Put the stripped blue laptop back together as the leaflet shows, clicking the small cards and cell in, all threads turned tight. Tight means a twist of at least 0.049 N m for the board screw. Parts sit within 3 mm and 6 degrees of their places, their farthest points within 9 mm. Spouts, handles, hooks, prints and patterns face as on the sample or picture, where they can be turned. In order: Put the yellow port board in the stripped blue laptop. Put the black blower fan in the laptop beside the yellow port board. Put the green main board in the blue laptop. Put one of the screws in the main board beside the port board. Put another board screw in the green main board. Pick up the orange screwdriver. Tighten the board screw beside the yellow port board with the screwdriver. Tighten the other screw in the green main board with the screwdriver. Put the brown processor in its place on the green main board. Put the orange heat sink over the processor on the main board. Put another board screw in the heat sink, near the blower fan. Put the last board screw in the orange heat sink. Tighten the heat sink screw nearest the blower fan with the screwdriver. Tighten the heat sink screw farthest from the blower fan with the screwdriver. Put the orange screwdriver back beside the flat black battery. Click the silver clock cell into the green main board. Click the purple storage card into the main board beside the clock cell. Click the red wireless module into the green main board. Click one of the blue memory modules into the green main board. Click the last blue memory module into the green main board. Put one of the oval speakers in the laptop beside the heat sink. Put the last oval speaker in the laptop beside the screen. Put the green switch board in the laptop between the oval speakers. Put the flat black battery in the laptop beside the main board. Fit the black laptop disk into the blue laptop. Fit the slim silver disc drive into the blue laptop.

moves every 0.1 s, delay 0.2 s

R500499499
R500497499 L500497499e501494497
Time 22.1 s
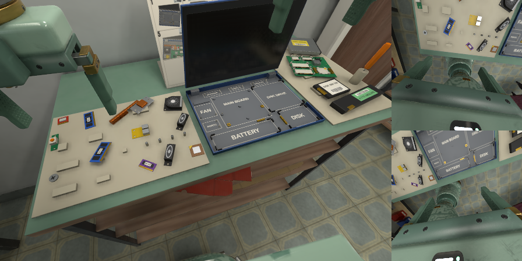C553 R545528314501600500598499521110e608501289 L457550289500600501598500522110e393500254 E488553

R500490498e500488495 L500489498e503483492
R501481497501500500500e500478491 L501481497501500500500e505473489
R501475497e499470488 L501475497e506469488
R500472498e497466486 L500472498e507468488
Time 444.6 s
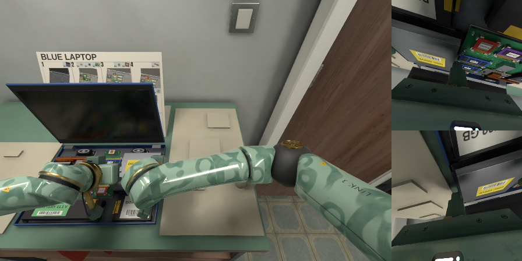C547 R476623316495579562400495498000e552579294 L441621316502578562400505497000e375567252 E499547

R498504499 L504503499500501500500
R498502499500500502500 L504502499
R497502498500500502500
L504500499500501499500
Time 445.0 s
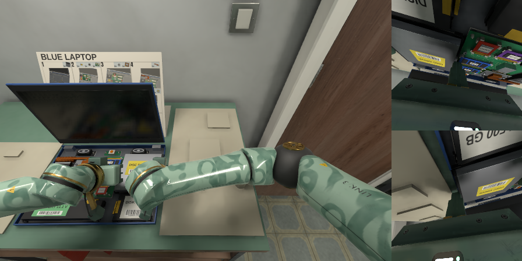C547 R476625317493578562400493498000e553580293 L441623316501578562400503498000e375568252 E499547

hold
hold
R498498499499499501500 L504497498499500499500
R498496499498498501500 L504495498
R498493499 L505492498499500499500
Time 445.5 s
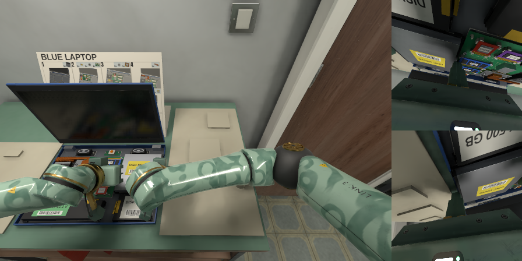C547 R476625317493578562400492498000e553580293 L441623316501578562400503498000e375568252 E499547

R498492499499498502500 L505492497499500499500
R498495499 L504495498
hold
hold
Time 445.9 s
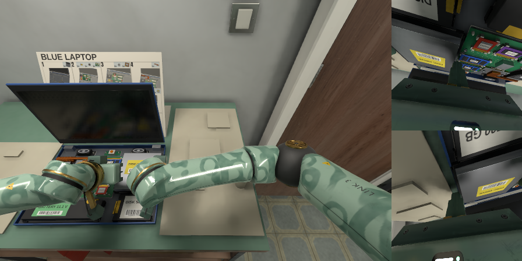C547 R477623317491579560400492496000e554579294 L441621316500579561400502497000e376568253 E499547

hold
R497498499499500500500 L504500500499500498500
L503501500499501497500
R497499499499500500500 L503502500
R497501498499500500500 L503503499499501497500
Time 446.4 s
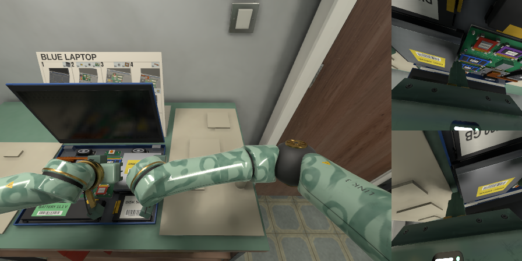C547 R477623317492580560400493497000e554579294 L441621316500580560400503496000e376568253 E499547

R497503498 L503504499499501498500
R497504499500500502500 L504503499500501499500
R497503499 L504502499500501500500
R497501499 L504501499
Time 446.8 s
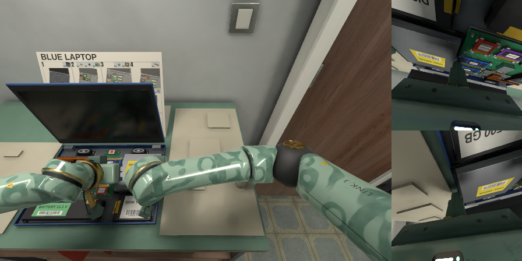C547 R476625316493580559400494497000e553579294 L441623316502580560400504497000e375567252 E499547

R497501499
hold
hold
R499500499 L503500499
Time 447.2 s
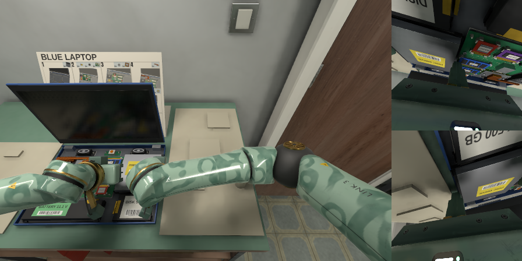C547 R476625317493580559400493498000e553580294 L440623316501580560400503497000e375568253 E499547

R501500499
R503500499 L502500499
R505499499 L501499499
R504497500 L499498499
R502493500 L498497500
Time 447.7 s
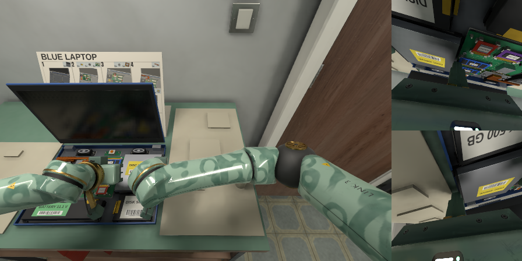C547 R477625316492580559400492497000e554580294 L441623316502580560400504498000e375568253 E499547

R500488500 L498491500
R500485500 L498487499
R500489499 L498491499
L499496500
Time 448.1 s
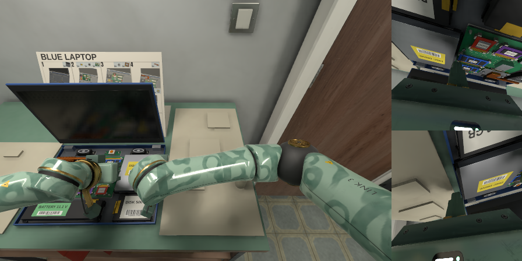C547 R478622316492580559400492497000e555579294 L440621316503580560400505498000e375566252 E499547

hold
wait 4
L501500500
hold
hold
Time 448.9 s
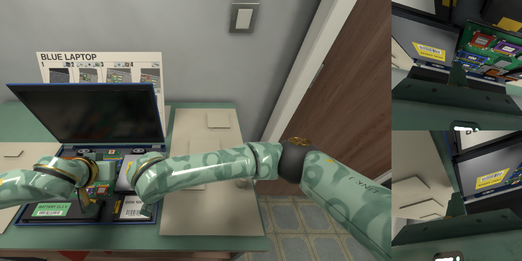C547 R478620316492580559400492497000e555578295 L439619316502580559400505498000e374565252 E499547

hold
R495500500497500500500 L492495497499500500540
R489500501494500499500 L483490494497500501540
R480500501490499497500 L470483490494500501540
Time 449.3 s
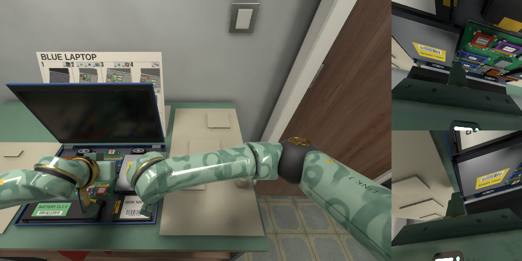C547 R478620316492581559400492497000e555578295 L439619316503581559400505498000e374565252 E499547

R473500501485499496500 L458478486491500501540
R469500501483499495500 L451473485490500501540
R469501500483499496500 L449471484490500501540
R475502500486499497500 L451472484490501502530
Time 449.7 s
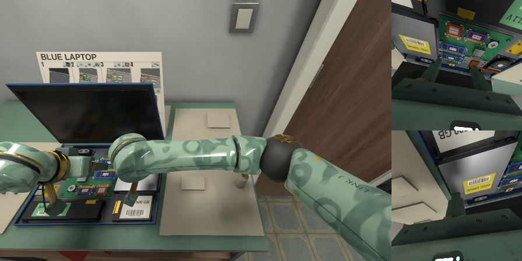C547 R468620317496590543400497498000e546575294 L425611311501586551400503498080e368554242 E499547

R483504500490499498500 L455474485490501502500
R491507500495500499500 L465480489492500501500
R497509500 L478488493495500501500
R500507500 L489494497
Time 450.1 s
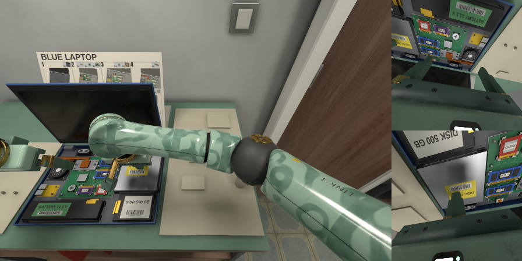C547 R459622317501597525400502497000e531571291 L404599305500592538400500498110e365540225 E499547

R500504500
hold
hold
hold
hold
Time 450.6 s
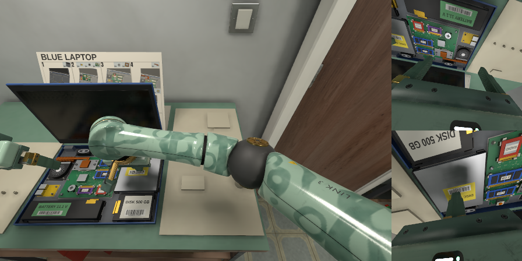C547 R458624317501597525400501497000e530572290 L400597304499593536400500498110e365537222 E499547

R501504500
R501505500
R501507500
R501509500
R501510500
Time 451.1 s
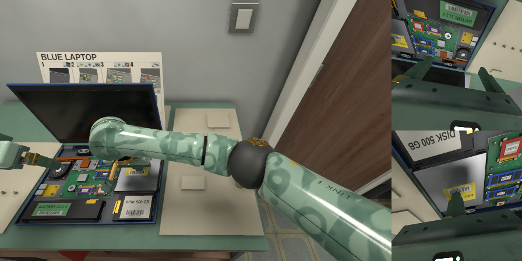C547 R458624317501597526400501497000e530572290 L400597304499593535400500498110e365537222 E499547

R501511500
hold
R501512500499500500500
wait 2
R501508501
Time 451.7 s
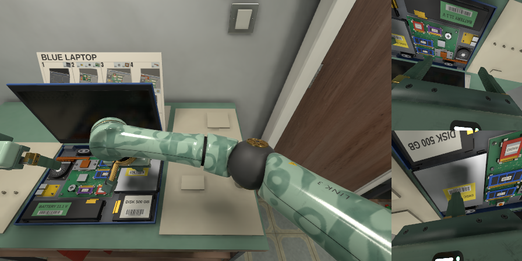C547 R458625317500597526400501497000e530572290 L400597304499593536400500498110e365537222 E499547

R501503501
R502494501
R505483500
R515475496502500500500
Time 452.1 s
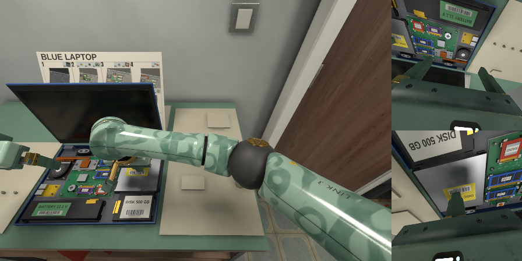C547 R458624317501597525400501497000e530572290 L400597303499594535400500498110e365537222 E499547

R526474492
R539476489502500500500
R548476487503500500540
R553476485504500499540
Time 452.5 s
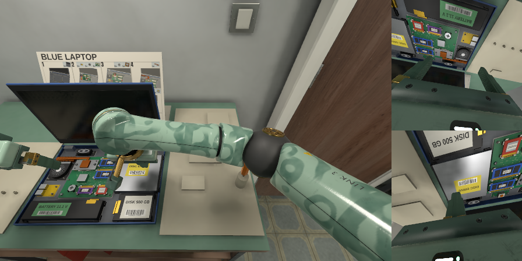C547 R466615315500596527400501497000e537570294 L400597303499593536400500498110e365537222 E499547

R553476484503500499540
R551478485502501499540e546480509 L500500499
R548480487502501499540e542480505
R537485490502500499538e532483503
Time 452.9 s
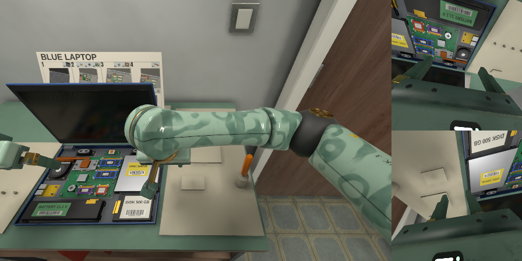C547 R488604309499595532400500497057e558564301 L400597303499593536400500498110e365537222 E499547

R524490493e520487501
R512495496e509494500
Re502497500
hold
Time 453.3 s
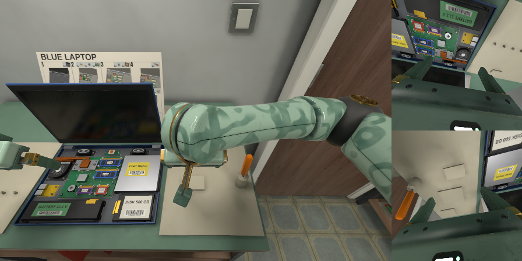C547 R502599305499594535400500497110e573557303 L400597303499593536400500498110e365537222 E499547

hold
hold
hold
hold
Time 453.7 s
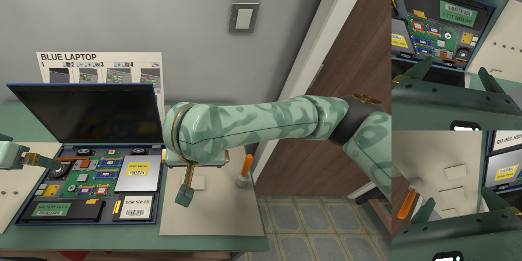C547 R502599305500594534400501497110e573556303 L400598303499594535400500498110e365537222 E499547

hold
hold
hold
hold
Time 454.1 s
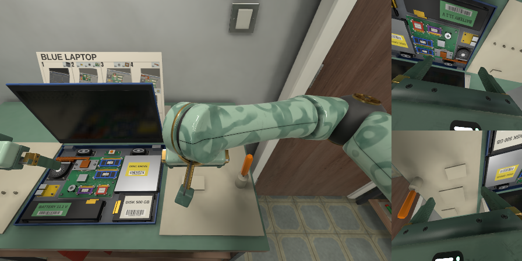C547 R502599305500594534400501497110e573556303 L400598303499594535400500498110e365537222 E499547

hold
hold
hold
hold
